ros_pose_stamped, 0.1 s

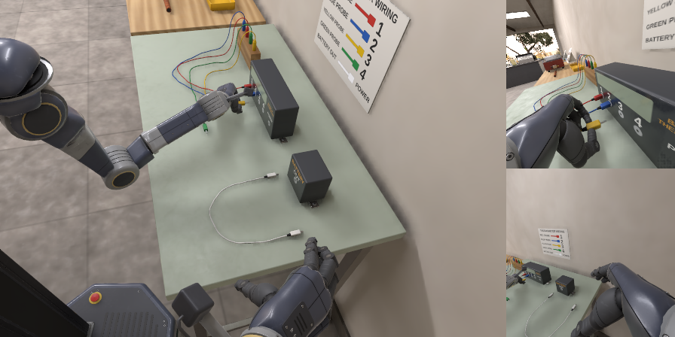R 520 -84 349, -8 69 -72, 89 38 27, 96, tips 15 -12 123, 21 106 124, 4 106 125, -13 107 122, -28 104 102. L 481 617 43, 43 31 -85, 17 -95 -26, 3, tips 18 -34 106, 18 -58 108, 7 -45 63, -10 -43 56, -22 -42 51. Base. Camera 446 -270 800, 7 63 -78, 100 -3 7
right_pose: {position: {x: 0.5199, y: -0.0844, z: 0.3493}, orientation: {x: -0.470, y: -0.799, z: -0.301, w: 0.224}}
right_gripper: {position: 0.0960}
right_thumb: {thumb_x: 0.0149, thumb_y: -0.0120, thumb_z: 0.1231}
right_index: {index_x: 0.0211, index_y: 0.1056, index_z: 0.1242}
right_middle: {middle_x: 0.0039, middle_y: 0.1063, middle_z: 0.1253}
right_ring: {ring_x: -0.0126, ring_y: 0.1067, ring_z: 0.1216}
right_little: {little_x: -0.0281, little_y: 0.1043, little_z: 0.1022}
left_pose: {position: {x: 0.4813, y: 0.6170, z: 0.0433}, orientation: {x: -0.961, y: -0.051, z: -0.230, w: 0.148}}
left_gripper: {position: 0.0027}
left_thumb: {thumb_x: 0.0180, thumb_y: -0.0338, thumb_z: 0.1059}
left_index: {index_x: 0.0184, index_y: -0.0577, index_z: 0.1078}
left_middle: {middle_x: 0.0068, middle_y: -0.0452, middle_z: 0.0626}
left_ring: {ring_x: -0.0100, ring_y: -0.0426, ring_z: 0.0564}
left_little: {little_x: -0.0218, little_y: -0.0417, little_z: 0.0513}
base: {forward: 0.0000, left: 0.0000, turn_left: 0.000}

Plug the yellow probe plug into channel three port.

right_pose: {position: {x: 0.5199, y: -0.0843, z: 0.3493}, orientation: {x: -0.469, y: -0.799, z: -0.301, w: 0.224}}
left_pose: {position: {x: 0.4970, y: 0.6257, z: 0.0380}, orientation: {x: -0.955, y: -0.088, z: -0.230, w: 0.165}}
left_gripper: {position: 0.0000}
left_thumb: {thumb_x: 0.0180, thumb_y: -0.0382, thumb_z: 0.1035}
left_index: {index_x: 0.0195, index_y: -0.0512, index_z: 0.1043}
left_middle: {middle_x: 0.0067, middle_y: -0.0452, middle_z: 0.0625}
left_ring: {ring_x: -0.0102, ring_y: -0.0423, ring_z: 0.0567}
left_little: {little_x: -0.0211, little_y: -0.0408, little_z: 0.0520}
base: {forward: 0.0001, left: 0.0000, turn_left: 0.000}
